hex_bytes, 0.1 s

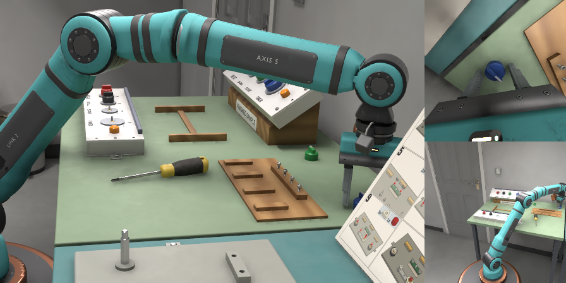R 297 432 1008, 0 100 0, -98 -1 22, 58. Base. Camera 448, 1 31 95, 100 -4 0

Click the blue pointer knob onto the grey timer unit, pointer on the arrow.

7FE8027FC8187FD7FFD73800800800
